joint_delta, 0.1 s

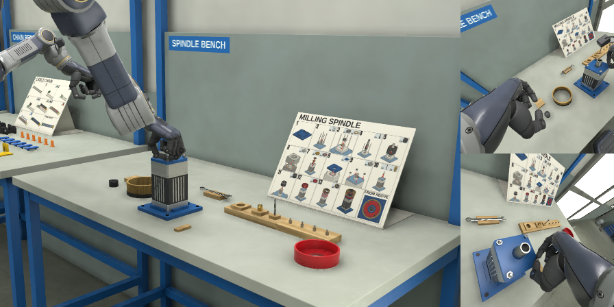R joints -7 32 -53 70 -11 -99 103, 478 -32 1012, 1 1 -100, 64 -77 0, 0, tips 18 35 105, 18 57 108, 6 44 65, -9 41 58, -21 40 53. L joints 76 38 -52 89 65 -86 -21, 462 352 1152, -8 -33 -94, -97 25 -1, 8, tips 18 -30 106, 18 -64 108, 6 -43 74, -10 -40 66, -21 -39 59. Torso joints 843. Base. Camera -478 -1222 1382, 70 68 -22, 70 -71 1

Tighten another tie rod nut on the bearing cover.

R381575615344558415700500t501511495i502489494m500501498r499501499l500501499 L498501500498501500500501t500500500i499500500m500500500r500500499l500500500 B500500500
